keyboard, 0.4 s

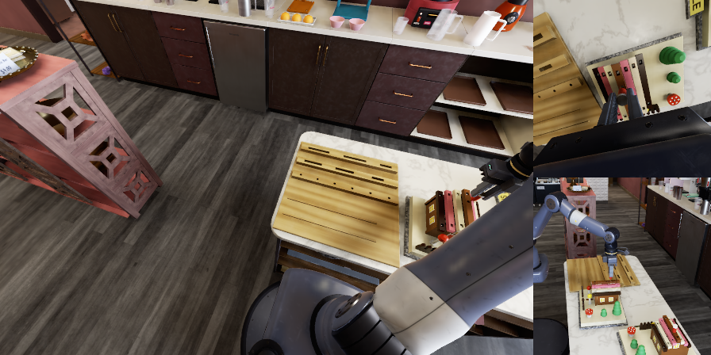R 644 553 323, 0 100 0, 93 0 -37, 19. Base. Camera 752, 0 82 57, 100 0 0

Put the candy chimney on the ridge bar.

> f12 x3
